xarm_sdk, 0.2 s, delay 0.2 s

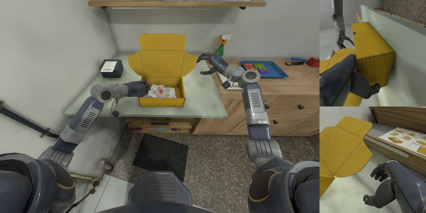R 672 -216 132, 57 51 -64, 47 43 77, 52, tips 15 14 124, 21 80 125, 4 80 125, -13 81 122, -27 80 112. L 569 115 48, 82 -4 -57, 4 100 -2, 28, tips 15 -26 124, 21 -69 126, 4 -69 125, -13 -70 122, -27 -71 110. Base. Camera 107 1 506, 60 1 -80, 2 -100 0
right.set_servo_cartesian([671.9, -216.0, 131.9, 129.7, 0.2, 132.0])
right.set_gripper_position(456)
right.move_thumb(15.3, 13.5, 124.3)
right.move_index(21.0, 80.1, 125.1)
right.move_middle(3.8, 80.0, 125.1)
right.move_ring(-12.8, 81.1, 121.7)
right.move_little(-26.8, 79.7, 111.5)
left.set_servo_cartesian([568.9, 115.4, 48.1, -178.4, 54.9, 178.8])
left.set_gripper_position(250)
left.move_thumb(15.3, -25.7, 124.0)
left.move_index(20.9, -68.9, 125.7)
left.move_middle(3.9, -68.9, 124.9)
left.move_ring(-12.8, -69.7, 121.6)
left.move_little(-27.5, -71.0, 109.6)
base.move(0.0, 0.0, 0.0)

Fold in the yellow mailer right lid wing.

right.set_servo_cartesian([672.1, -215.9, 131.7, 129.8, 0.1, 132.0])
right.set_gripper_position(458)
right.move_thumb(15.3, 13.7, 124.3)
right.move_index(20.5, 80.7, 125.4)
right.move_ring(-12.8, 81.2, 121.7)
right.move_little(-27.9, 83.3, 109.4)
left.set_servo_cartesian([569.3, 115.6, 47.7, -178.3, 55.1, 178.8])
left.set_gripper_position(173)
left.move_thumb(15.3, -29.7, 124.0)
left.move_index(20.9, -62.9, 124.7)
left.move_middle(3.9, -64.9, 124.9)
left.move_ring(-12.8, -64.7, 121.6)
left.move_little(-27.5, -66.0, 109.5)
base.move(0.2, 0.0, 0.0)
